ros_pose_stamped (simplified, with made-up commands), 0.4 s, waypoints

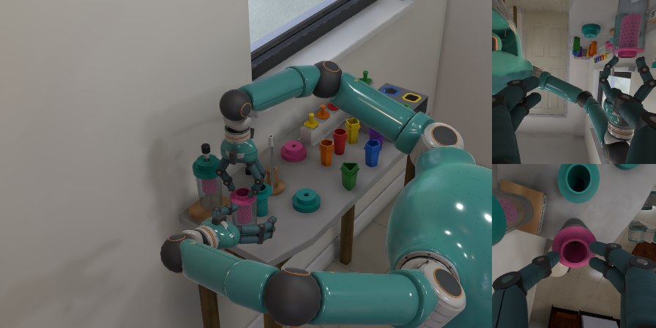R 540 -50 957, -1 0 -100, -100 1 1, 37, tips 0 -27 146, 12 28 147, -12 27 147. L 461 106 1009, -32 -91 -27, 94 -34 0, 86, tips 0 52 146, 12 -51 147, -12 -51 147. Base. Camera 73 1164 1972, 28 -76 -59, -95 -32 -5
right_pose: {position: {x: 0.5396, y: -0.0499, z: 0.9573}, orientation: {x: 0.704, y: -0.710, z: -0.006, w: 0.002}}
right_gripper: {position: 0.0374}
right_thumb: {thumb_x: 0.0000, thumb_y: -0.0271, thumb_z: 0.1457}
right_index: {index_x: 0.0115, index_y: 0.0275, index_z: 0.1466}
right_middle: {middle_x: -0.0115, middle_y: 0.0272, middle_z: 0.1467}
left_pose: {position: {x: 0.4613, y: 0.1058, z: 1.0092}, orientation: {x: 0.652, y: 0.460, z: -0.493, w: 0.346}}
left_gripper: {position: 0.0864}
left_thumb: {thumb_x: 0.0000, thumb_y: 0.0524, thumb_z: 0.1455}
left_index: {index_x: 0.0115, index_y: -0.0511, index_z: 0.1468}
left_middle: {middle_x: -0.0115, middle_y: -0.0511, middle_z: 0.1468}
base: {forward: 0.0000, left: 0.0000, turn_left: 0.000}

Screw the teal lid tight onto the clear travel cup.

right_pose: {position: {x: 0.5394, y: -0.0496, z: 0.9729}, orientation: {x: 0.705, y: -0.710, z: -0.005, w: -0.001}}
right_gripper: {position: 0.0367}
right_thumb: {thumb_x: 0.0000, thumb_y: -0.0275, thumb_z: 0.1456}
right_index: {index_x: 0.0115, index_y: 0.0275, index_z: 0.1464}
right_middle: {middle_x: -0.0115, middle_y: 0.0266, middle_z: 0.1466}
left_pose: {position: {x: 0.4611, y: 0.1061, z: 1.0091}, orientation: {x: 0.652, y: 0.460, z: -0.493, w: 0.346}}
left_gripper: {position: 0.0867}
left_thumb: {thumb_x: 0.0000, thumb_y: 0.0530, thumb_z: 0.1457}
left_index: {index_x: 0.0115, index_y: -0.0510, index_z: 0.1468}
left_middle: {middle_x: -0.0115, middle_y: -0.0510, middle_z: 0.1468}
base: {forward: -0.0001, left: -0.0002, turn_left: 0.000}
